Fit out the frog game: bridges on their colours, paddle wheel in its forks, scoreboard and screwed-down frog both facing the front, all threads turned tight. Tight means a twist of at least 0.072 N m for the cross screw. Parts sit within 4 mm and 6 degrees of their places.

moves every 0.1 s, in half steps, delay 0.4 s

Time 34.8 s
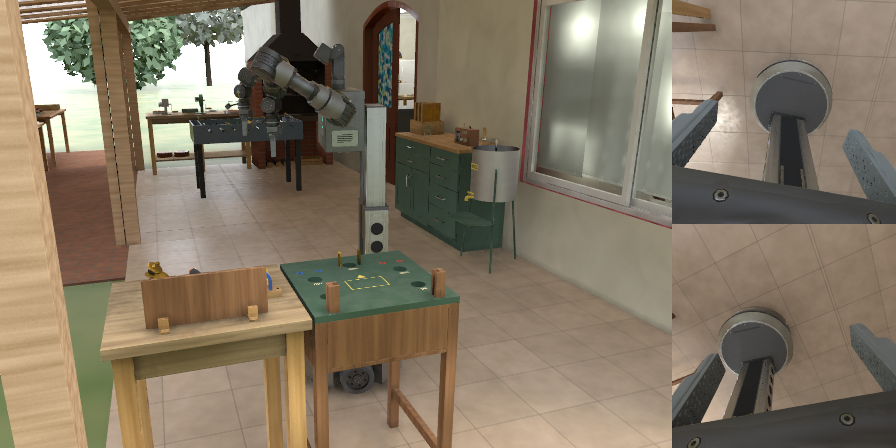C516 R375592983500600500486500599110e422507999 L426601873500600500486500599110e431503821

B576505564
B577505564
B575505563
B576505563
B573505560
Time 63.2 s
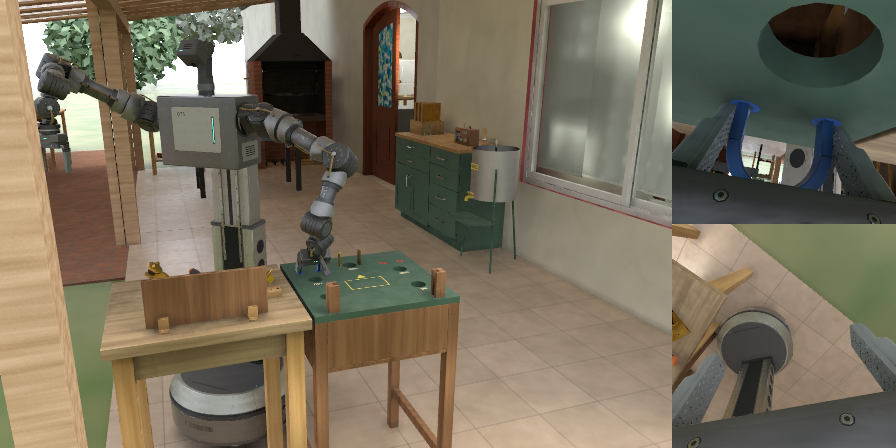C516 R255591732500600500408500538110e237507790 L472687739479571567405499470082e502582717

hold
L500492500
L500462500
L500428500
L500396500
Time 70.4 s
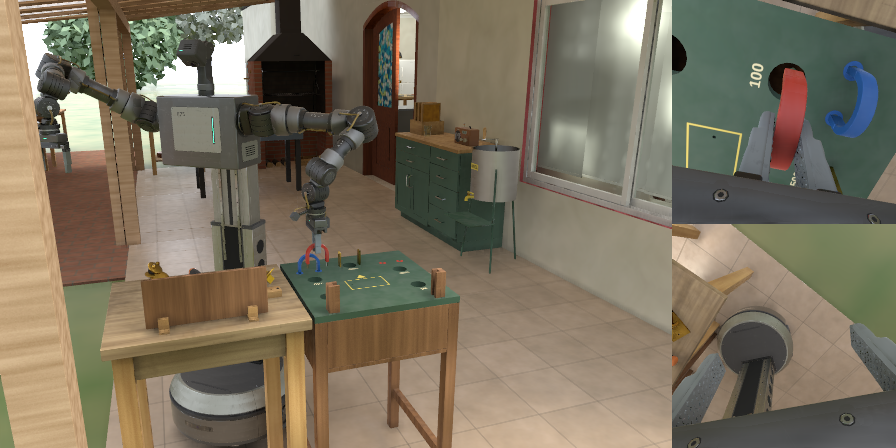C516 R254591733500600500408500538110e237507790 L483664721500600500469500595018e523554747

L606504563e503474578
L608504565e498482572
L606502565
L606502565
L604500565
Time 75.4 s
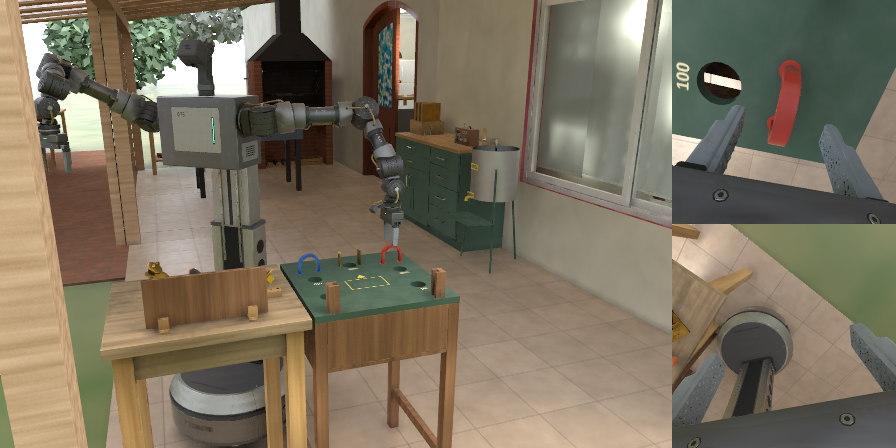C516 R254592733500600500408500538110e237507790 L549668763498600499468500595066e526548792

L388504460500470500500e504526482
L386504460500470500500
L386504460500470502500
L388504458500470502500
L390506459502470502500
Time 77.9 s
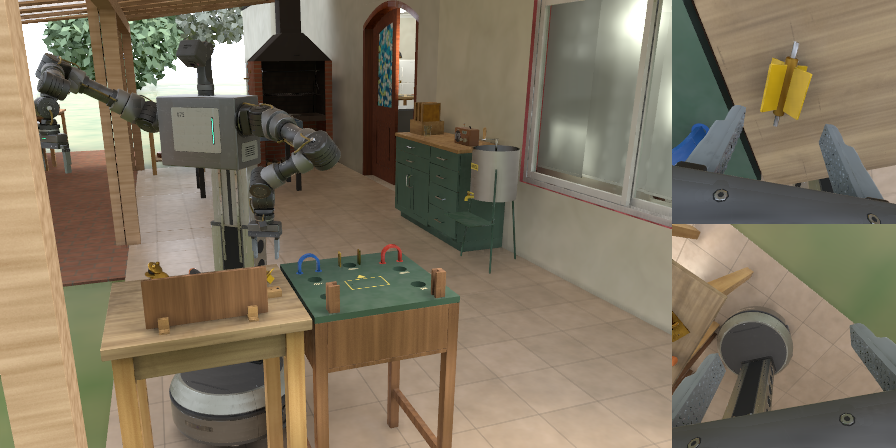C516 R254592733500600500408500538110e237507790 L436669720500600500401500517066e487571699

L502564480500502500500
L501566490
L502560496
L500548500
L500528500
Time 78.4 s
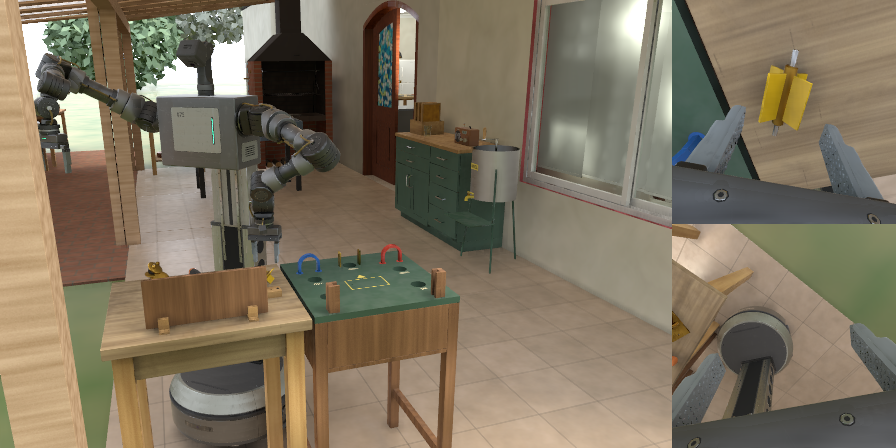C516 R254592733500600500408500538110e237507790 L436674718500600500402500517066e487573700

hold
L500502500
L500500500500500500472
hold
hold
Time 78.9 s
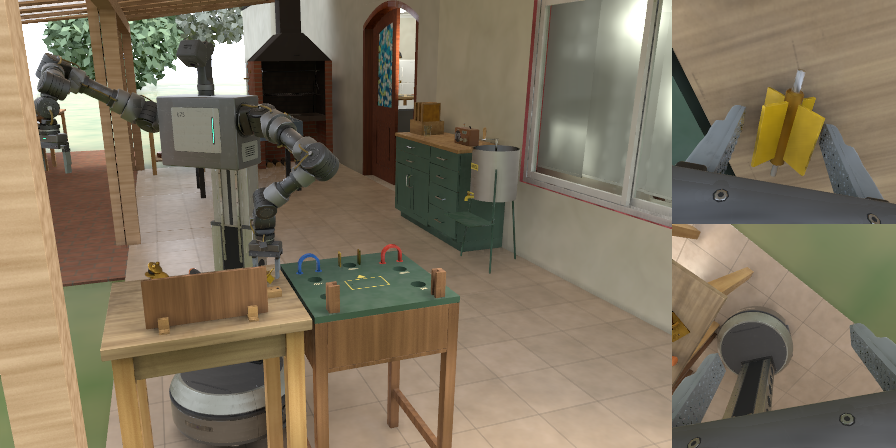C516 R254592733500600500408500538110e237507790 L436686717500600500402500518066e485581701

hold
hold
hold
hold
hold
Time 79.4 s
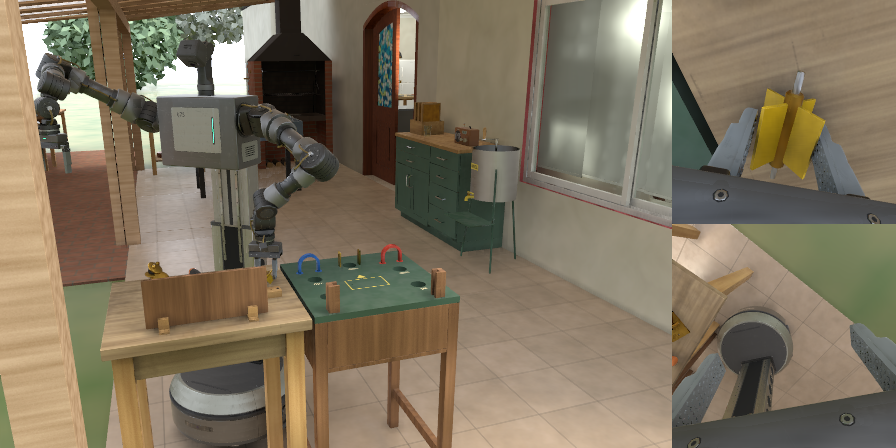C516 R254592733500600500408500538110e237507790 L436687717500600500402500518043e485581701

L500474502
L500448502e505466494
L502430500
L506428503
L517432509
L532438517500504500500
L559452531500518500500
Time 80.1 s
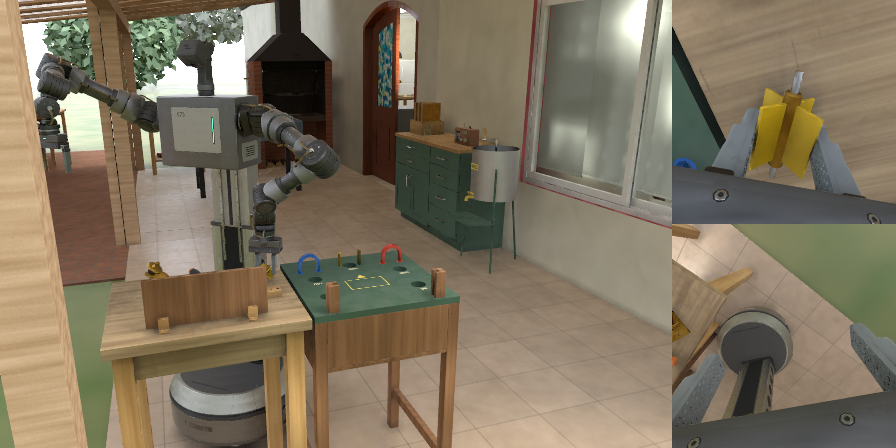C516 R254592732500600500408500538110e237507790 L436681717500600500402500518043e486578701

L584466543500536500500
L599476552500542500500
L605482555500540500500
L605484555500536498500
L605486555500536498500
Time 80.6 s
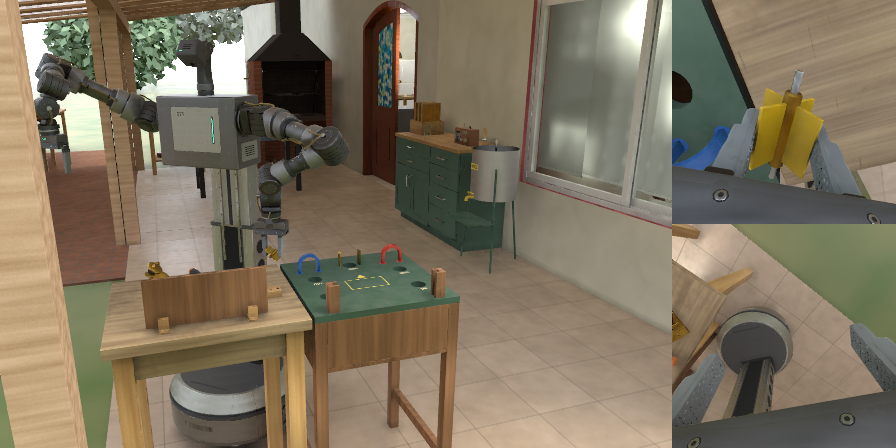C516 R254592732500600500408500538110e237507790 L444666721500600500403500525043e495568705

L603486555500536498500e574450656
L605486553500536500500
L603486553500538500500
L607484555500538500500
L605484555500538500500e511454652
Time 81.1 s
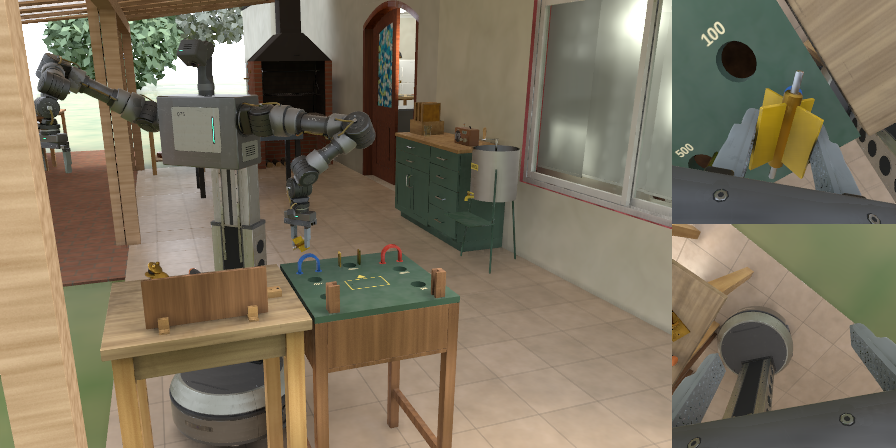C516 R254592733500600500408500538110e237507790 L468662734500600500416500554043e518559735

L605488555500538500500e500458639
L597500552500542498500e493472607
L588518547500546498500e491490577
L565542532500542498500e496518541
L542564518500534500500
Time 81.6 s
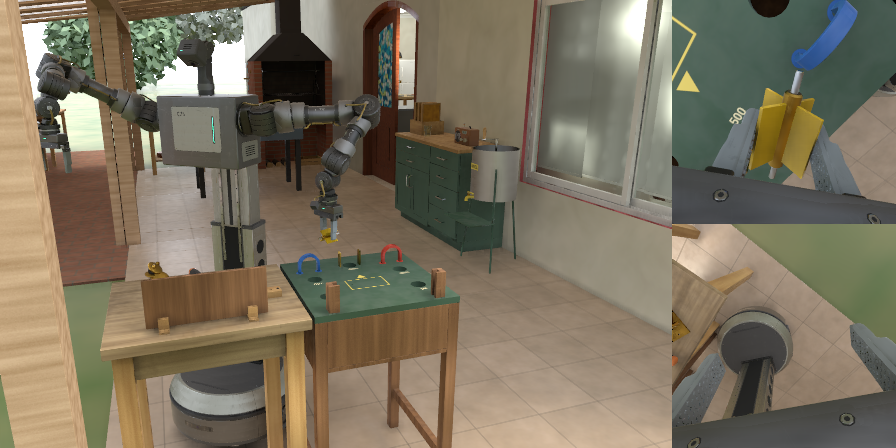C516 R254591733500600500408500538110e237507790 L493659747500600500436500577043e527547774

L521570508500526500500
L508562503500520500500
L500538500500512498500
L498516500500506498500
hold
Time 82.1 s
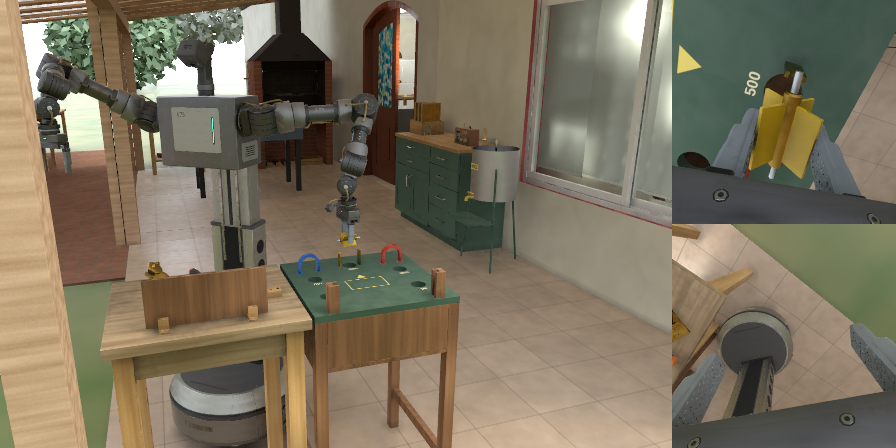C516 R254592733500600500408500538110e237507790 L510667756500600500463500593043e526547790

hold
hold
L500502500500500502500
L500506500500500504500
L500510502
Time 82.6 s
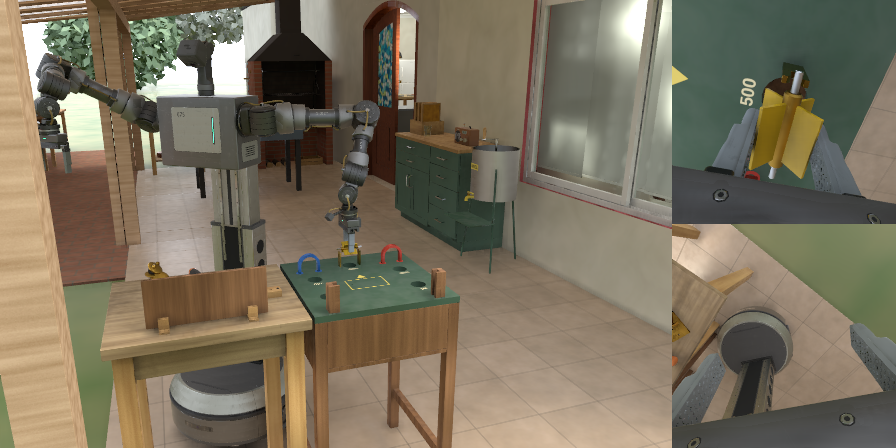C516 R254592733500600500408500538110e237507790 L510674756501600500470501595043e527553787

L500512502
L500512500
L498512498
L498510498
L500512502
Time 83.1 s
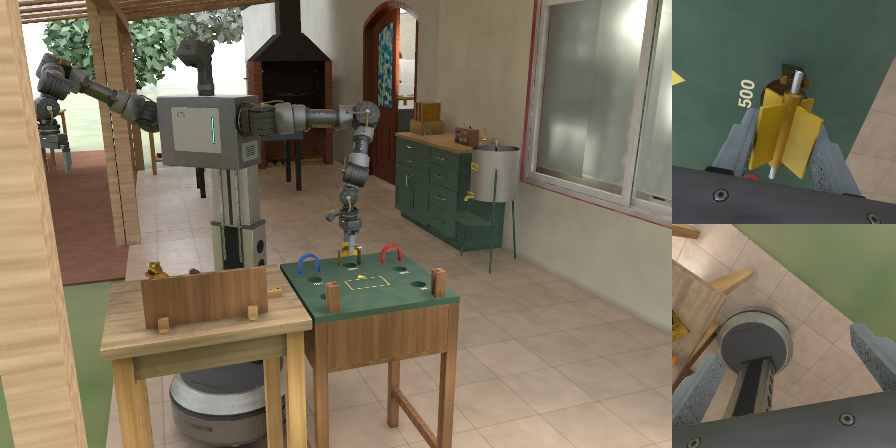C516 R254592733500600500408500538110e237507790 L510676756499600500470500595043e527553787

L500512502e499516512
L500512500e496526526
L500512500e493536537
L500512500e493534537
L500512500e493532533
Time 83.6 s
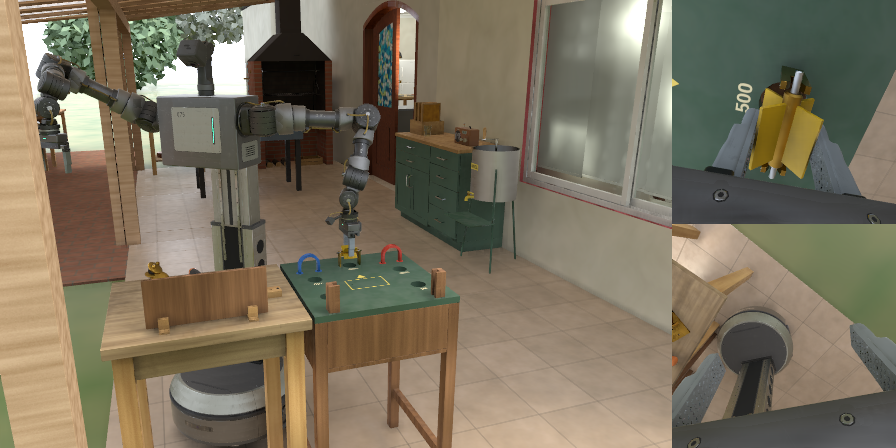C516 R254592733500600500408500538110e237507790 L510679756499600500470500595043e527556785

L500510500e492528529
L500510500e492528525
Le495518512
L500500500e503492490
Le505486488
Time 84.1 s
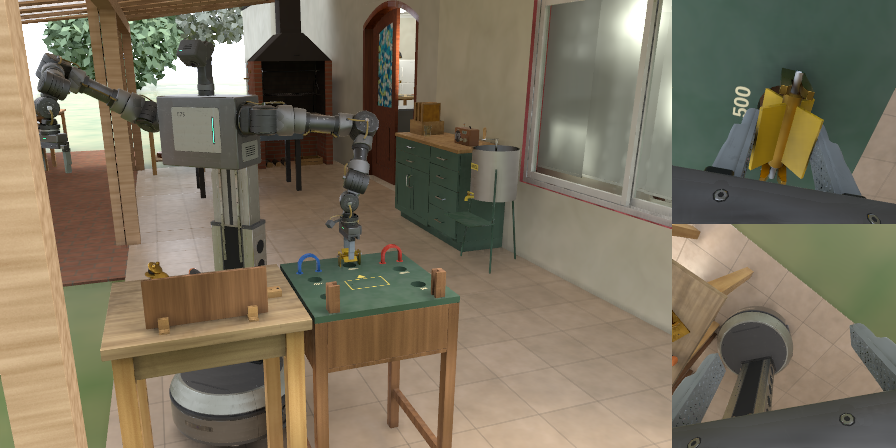C516 R254592733500600500408500538110e237507790 L510682756499600500470500595043e525563792

hold
hold
hold
hold
L500500500500500500520
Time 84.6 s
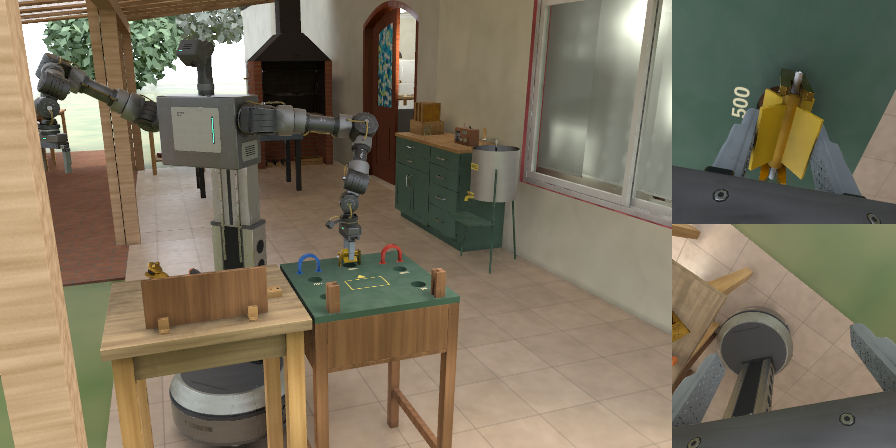C516 R254592733500600500408500538110e237507790 L510682756499600500470500595043e525565794

hold
hold
hold
hold
hold
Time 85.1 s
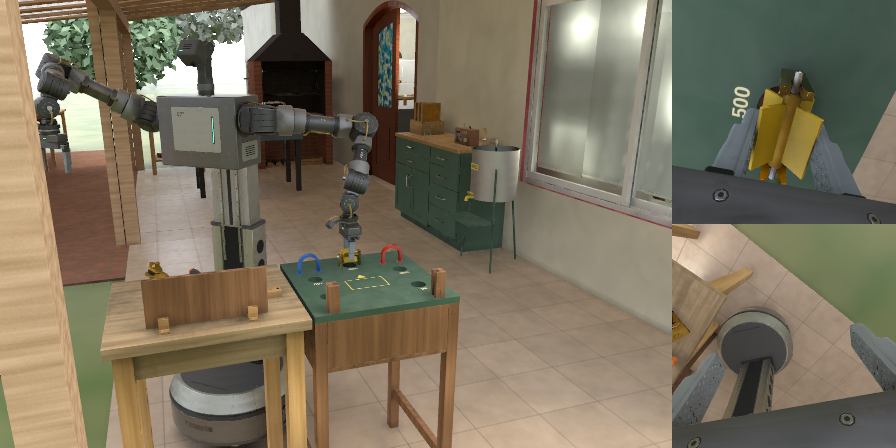C516 R254592733500600500408500538110e237507790 L510682756499600500470500595043e525564794

L498482500
L500450500
L493424493500500502483
L480416476
L460428451e509462463
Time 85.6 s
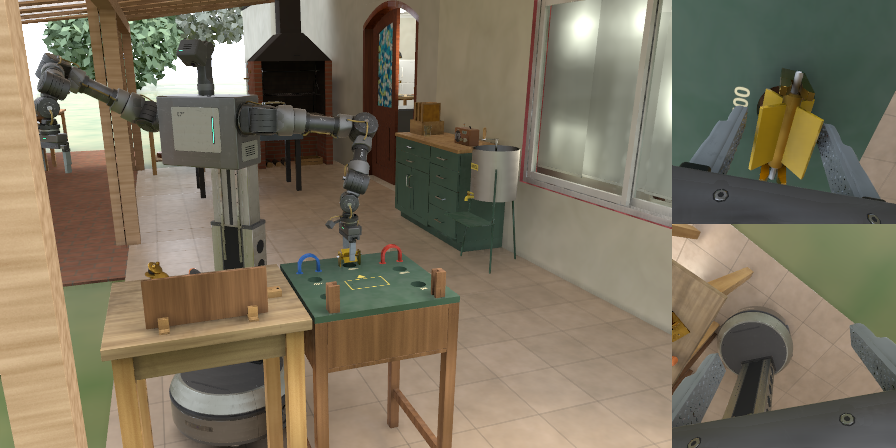C516 R254592733500600500408500538110e237507790 L510682756499600500470500595063e525564794

L441452427e510490429
L428470410e511506397
L423478402e505510375
L423480404e497514372
L423478404e487512369
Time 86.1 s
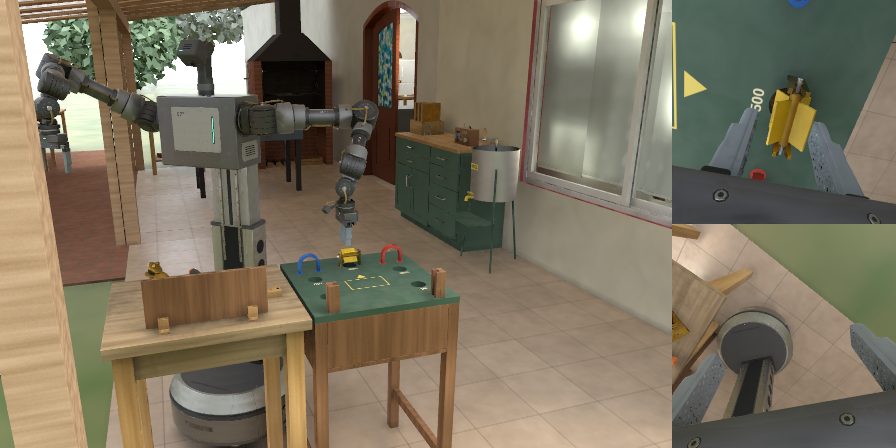C516 R254592733500600500408500538110e237507790 L505666750498600499470500595046e526553792

L424480406e481512369
L421478404e470510368
L424480406500500498500
L423478404
L423478404
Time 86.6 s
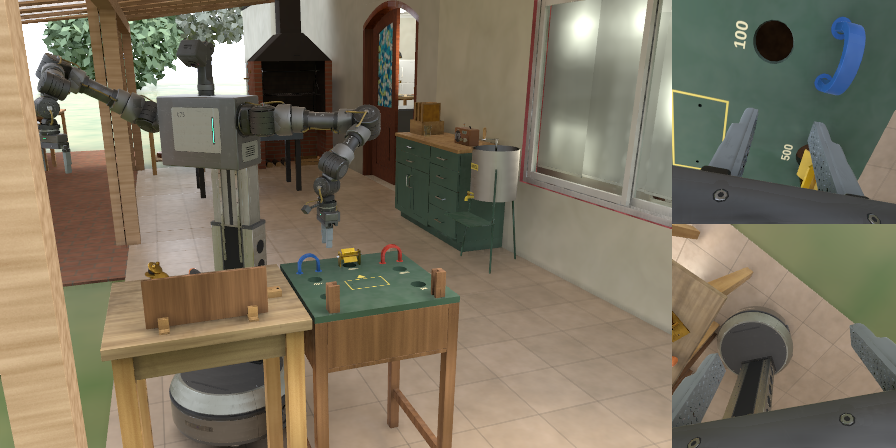C516 R254592732500600500408500538110e237507790 L488660728499600500470500595046e527556765

L424480406
L424478406
L424478406e433490399
L424478406e428486406
L425480404e424484412
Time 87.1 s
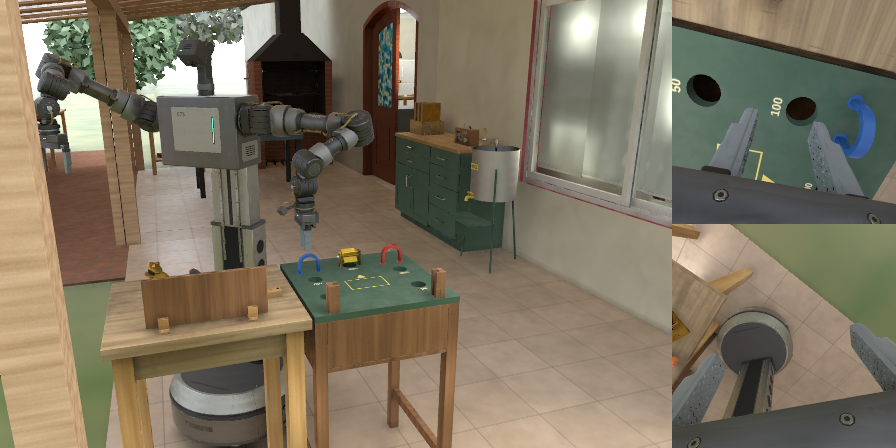C516 R254592732500600500408500538110e237507790 L470655705499600500470500595046e518557734

L426480406
L423478404
L424478408
L424478406
L433482418
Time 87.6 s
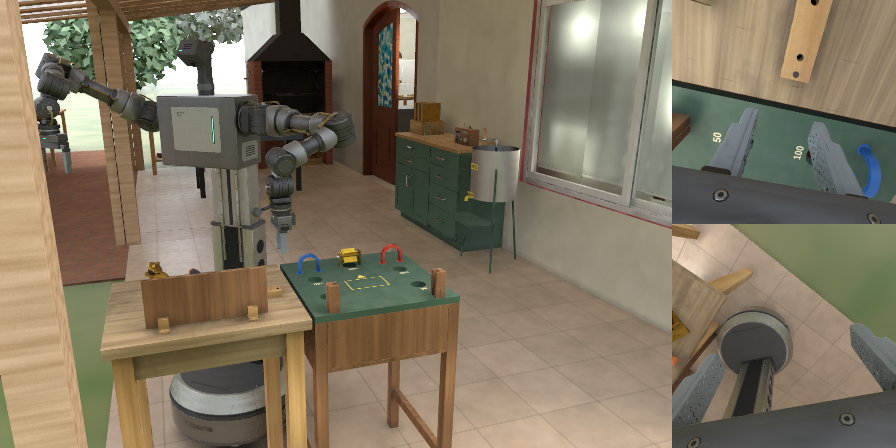C516 R254592733500600500408500538110e237507790 L452650682499600500470500595046e502555711

L446484430e430488460
L464490455e452490474
L482494477
L495498494500500500500
hold
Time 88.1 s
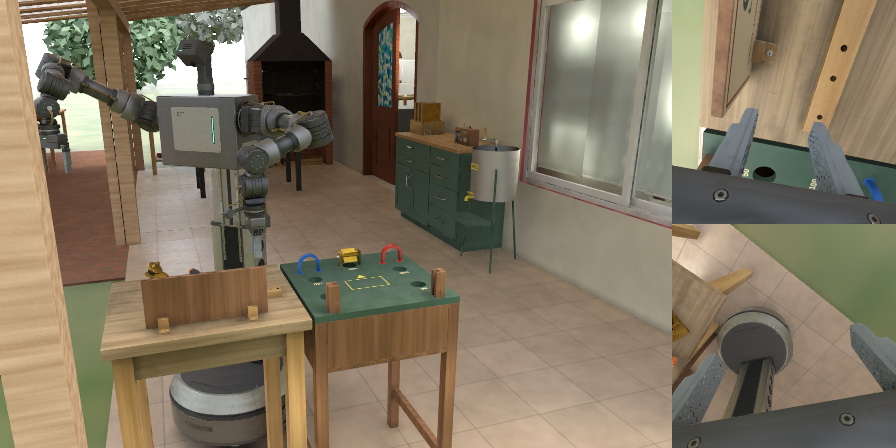C516 R254592733500600500408500538110e237507790 L434645661499600500470500595046e482553694

L502500502
hold
hold
L477502484
L451504466
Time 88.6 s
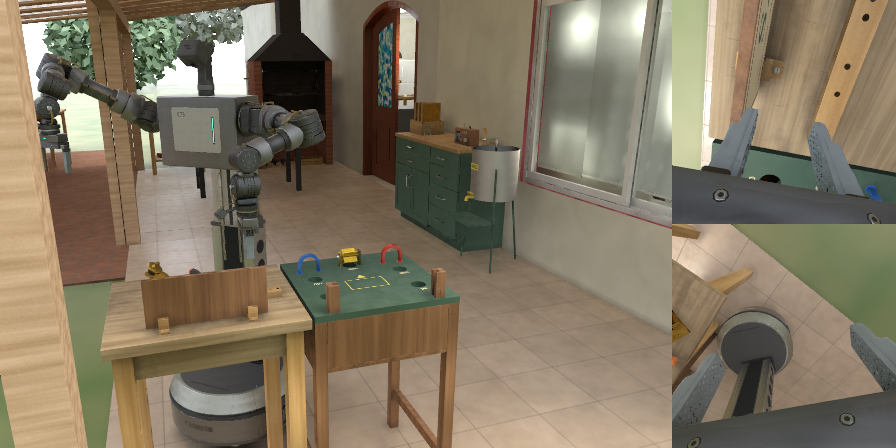C516 R254592733500600500408500538110e237507790 L431644656499600500470500595046e475552691

L427508450
L419510443
L413508441
L415508441
L419510445
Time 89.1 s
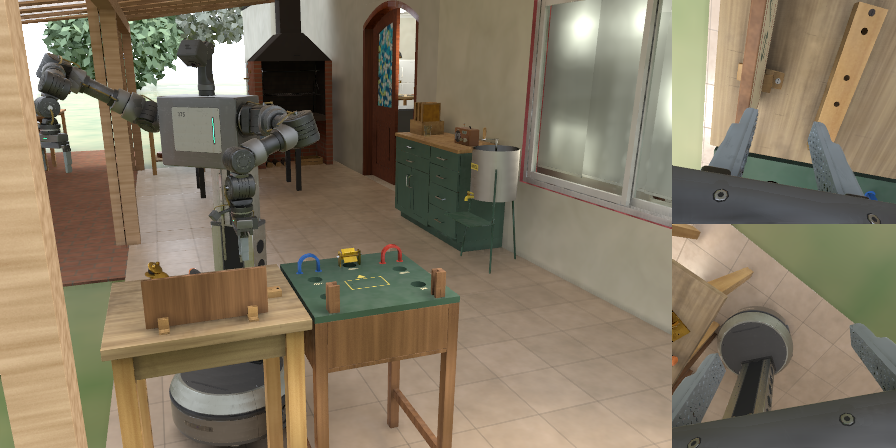C516 R255591733500600500408500538110e237507790 L426645652499600500470500595046e471552689

L427518450
L451536466
L477556484
L495562494e474534500
L502556498
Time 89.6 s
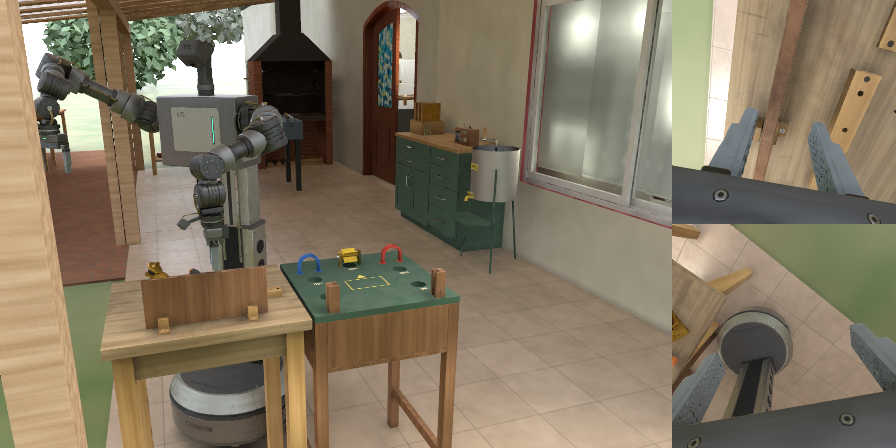C516 R254592733500600500408500538110e237507790 L406647639499600500470499595046e447555681

L502534500
L500516502
hold
L500500500500500500460
L500500500500500500460
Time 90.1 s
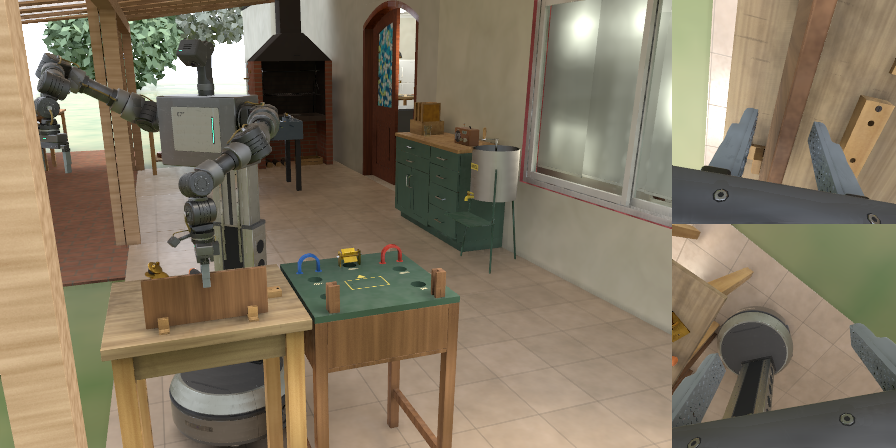C516 R254592732500600500408500538110e237507790 L402659635500600500470500595046e434563681

L500500500500500500460
L500500500500500500467
hold
hold
hold
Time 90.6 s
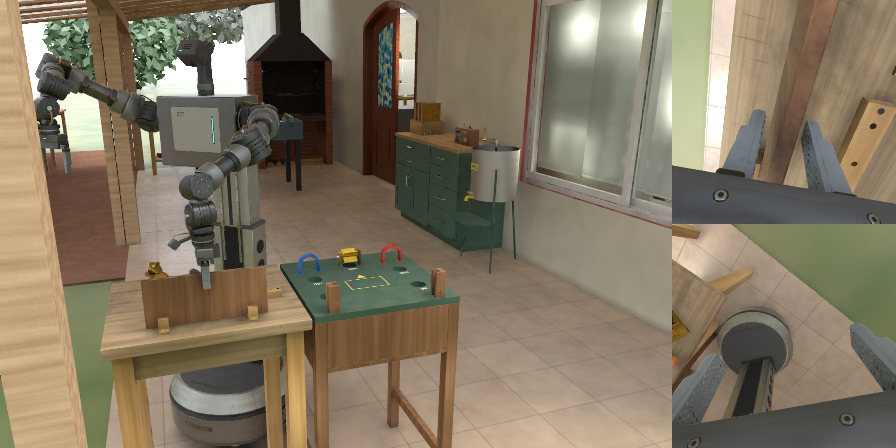C516 R254592733500600500408500538110e237507790 L401660635499600500470500595026e433564681

hold
L500466500
L500434500
L500402498
L502394502
L506392501e522422500
L514394499e522420504
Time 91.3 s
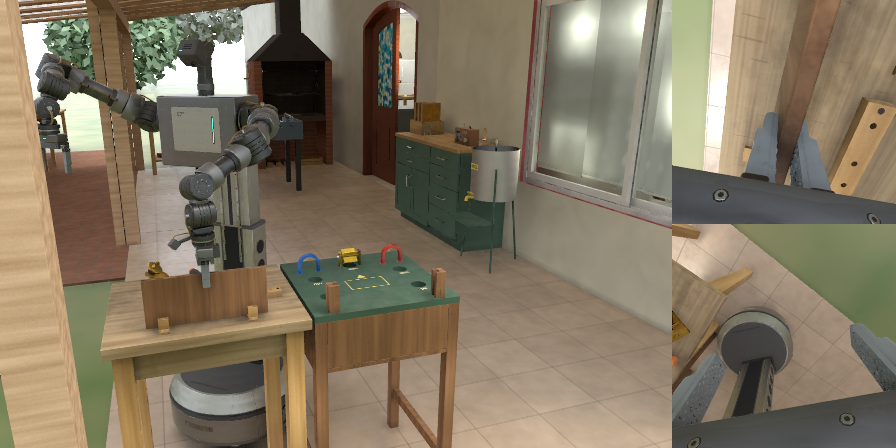C516 R254592732500600500408500538110e237507790 L401659635500600500470500595012e434564681

L528400496e527422508
L544408494e533428511
L568418492e545436514
L587432490e558448517
L607456489
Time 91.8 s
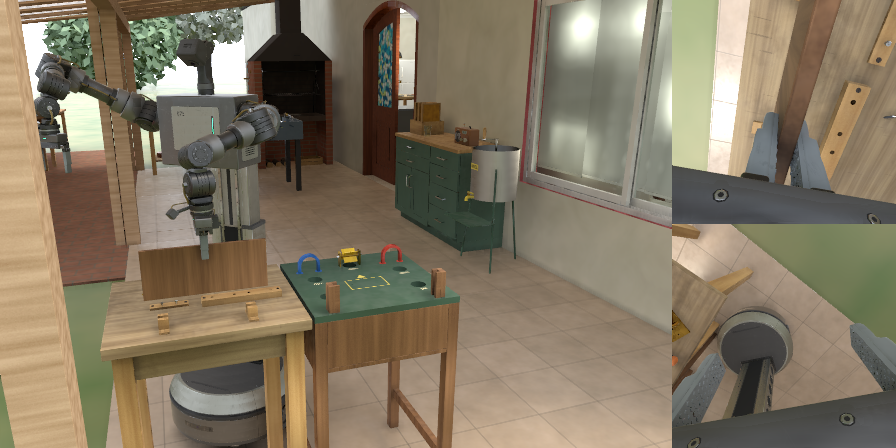C516 R254592733500600500408500538110e237506790 L403636635499600500470500595012e439547681

L619476486
L625498485
L623508487
L622516493
L622518499
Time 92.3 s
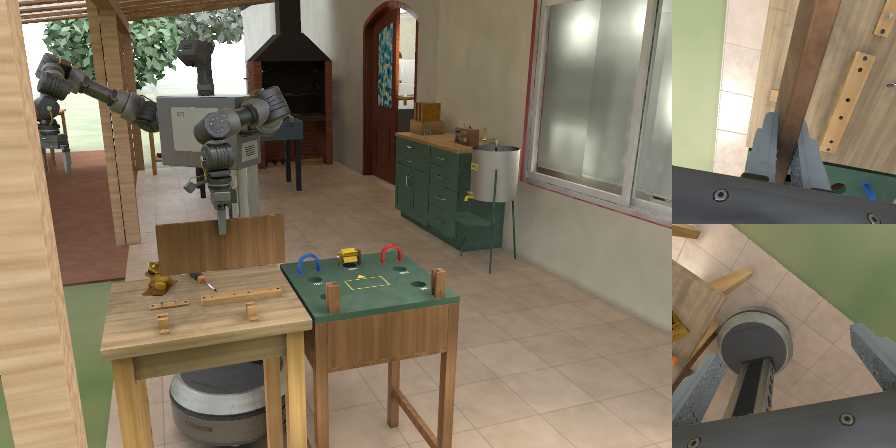C516 R254592733500600500408500538110e237507790 L419618633499600500470500596012e451534684

L623520507
L624520515
L624520523
L621520530
L620520538
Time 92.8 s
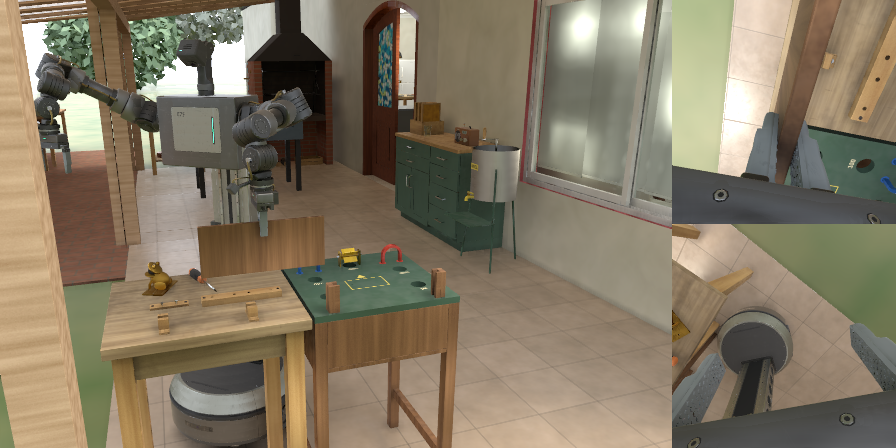C516 R254592732500600500408500538110e237507790 L449620631499600500470500596012e466536688

L616518542
L614518544
L614518546
L613520550
L611518555
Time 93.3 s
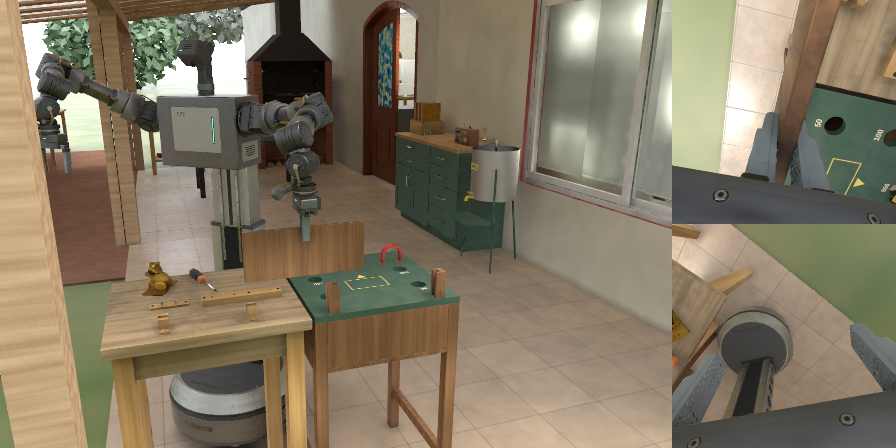C516 R254592732500600500408500538110e237507790 L478626637499600500470500595012e483540696

L611520557
L610518559
L608518561
L604516561e540526539
L589514554e529528530
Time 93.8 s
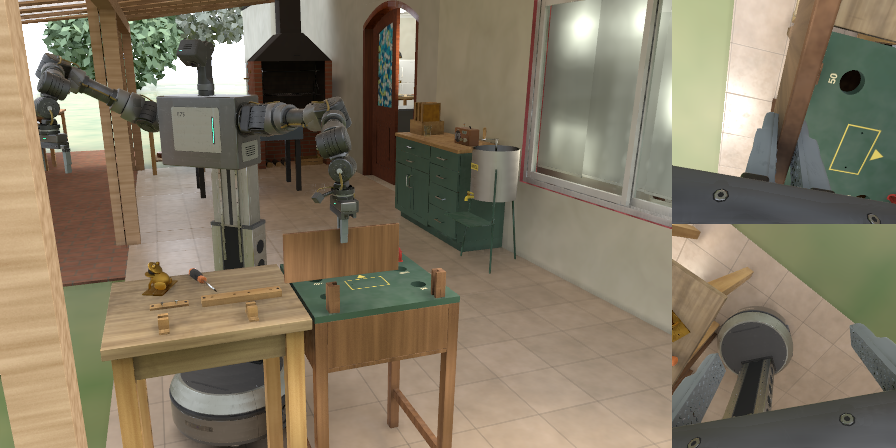C516 R254592732500600500408500538110e237507790 L505631648499600500470500596012e497545707

L572512544e518520521
L551508532
L536504521
L517500513
L506498505
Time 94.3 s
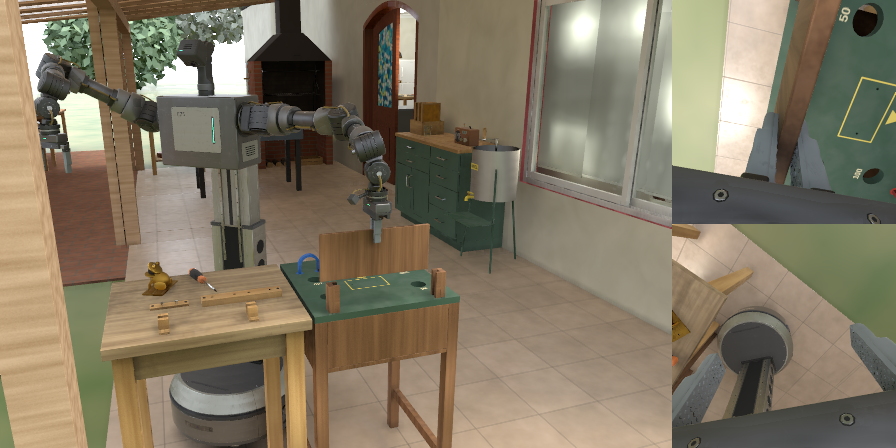C516 R254592733500600500408500538110e237507790 L530636662499600500470500595012e507550716

hold
hold
hold
L500498500
L500502502500500498500
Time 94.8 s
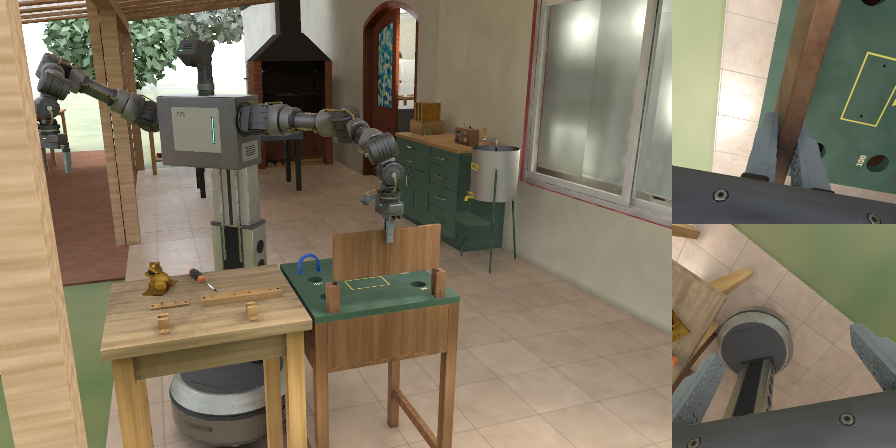C516 R254592732500600500408500538110e237507790 L538638667499600500470500595012e508552718

L500504502502500496500
L498506500501500494500
L494506499
L492506499500500496500
L490504499
L492502499
L494502499
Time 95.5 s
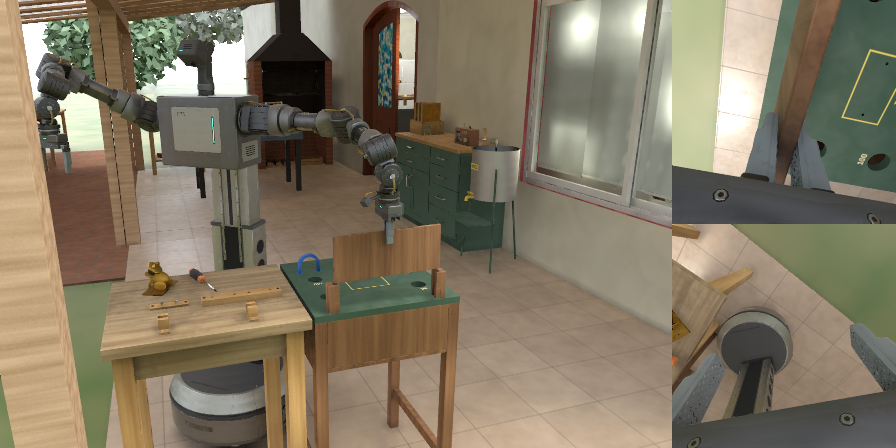C516 R254592733500600500408500538110e237507790 L538639667502600501470500595012e508552718

L498504500500500502500
L500506500500502504500
L502506502499502506500
L502508502
L502508502498500504500
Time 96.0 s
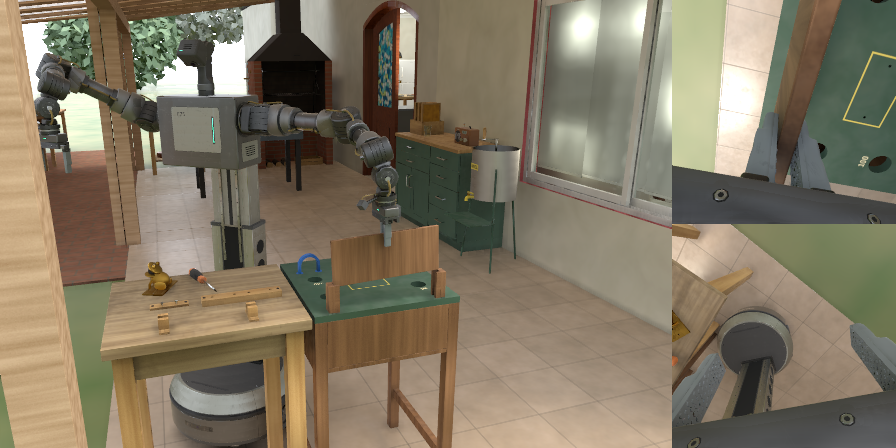C516 R254592733500600500408500538110e237507790 L537640667504600501470501595012e509553719

L502508502
L502504502500500502500
hold
hold
L500498502
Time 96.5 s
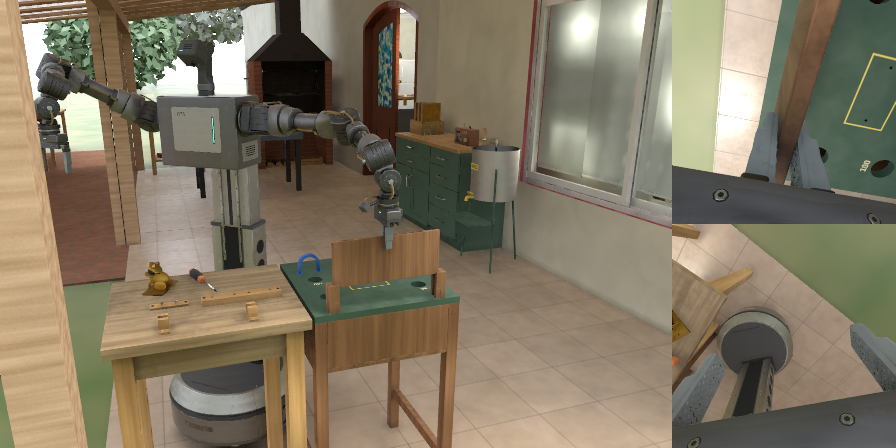C516 R255592732500600500408500538110e237507790 L538643667500600500470500596012e508554718

hold
L500502502
L500522502
L500542502e493530491
L500556502e489538489
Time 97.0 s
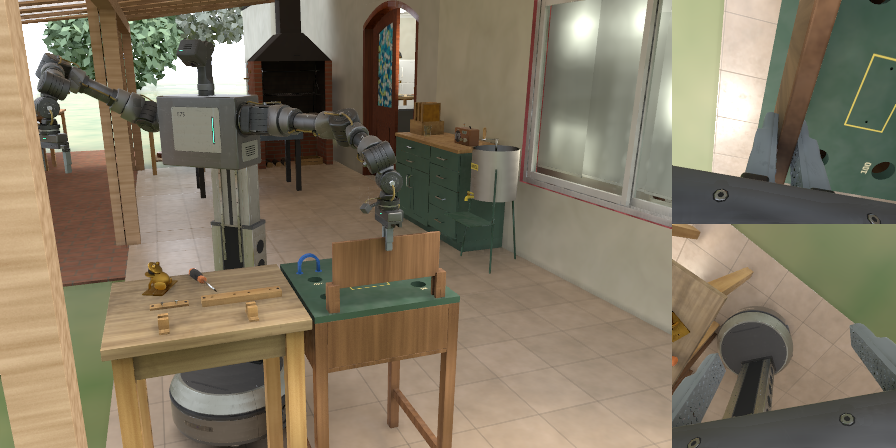C516 R254592732500600500408500538110e237507790 L538644667499600500471500596012e507554717

L502558502e487540485
L500554500e487534487
L500548500500500500500e485528487
L498536500
L498522500
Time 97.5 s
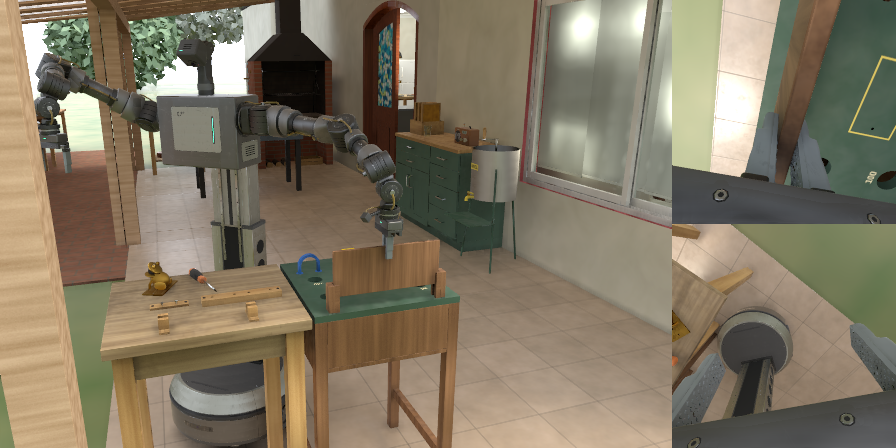C516 R254592732500600500408500538110e237507790 L538653667499600500470500595012e506559716

L500510502
hold
hold
hold
L500502500500500500528
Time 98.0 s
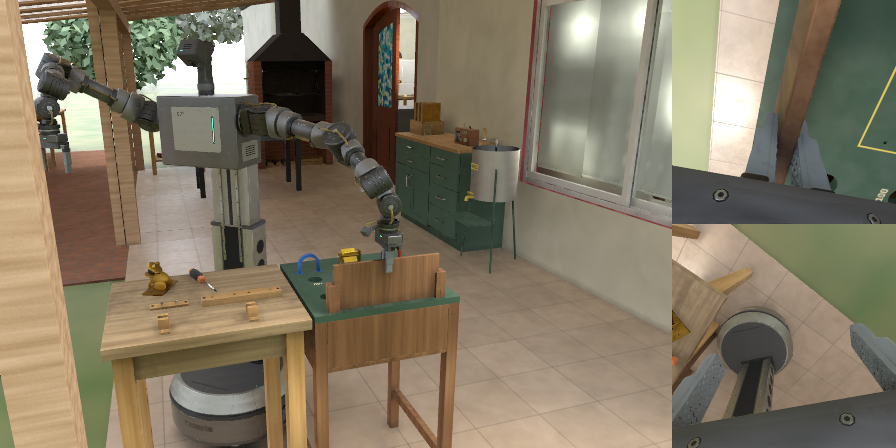C516 R254592732500600500408500538110e237507790 L538662667499600500470500595012e503565714

hold
hold
hold
hold
hold
L500490500
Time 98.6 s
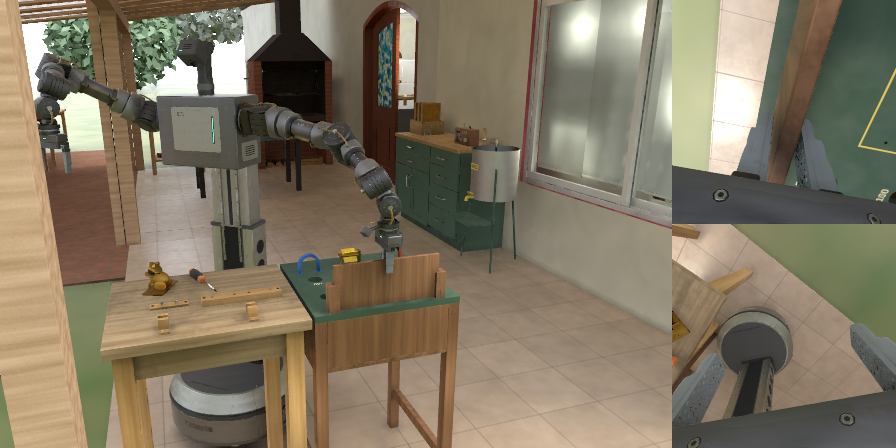C516 R254592733500600500408500538110e237507790 L538663667499600500470500595027e503566714

L500462500
L496434502500500500540
L480416506500502500500
L457422510
L423452515500504502500
